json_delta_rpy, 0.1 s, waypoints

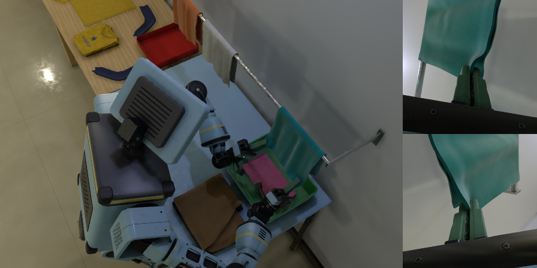R 630 -177 368, 75 19 63, -61 -15 77, 3. L 574 21 364, 79 -16 58, 61 17 -78, 3. Base. Camera 103 -732 1730, 14 53 -84, 96 -27 -1

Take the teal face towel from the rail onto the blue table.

{"right": {"position": {"x": -27.3, "y": -8.0, "z": 3.0}, "rotation": {"roll": -2.6, "pitch": 10.8, "yaw": 0.2}, "grip": 0.01}, "left": {"position": {"x": -24.4, "y": -3.8, "z": 4.4}, "rotation": {"roll": -2.8, "pitch": 10.5, "yaw": 0.0}, "grip": 0.00}, "base": {"forward": -0.7, "left": 0.2, "turn_left": 0.0}}
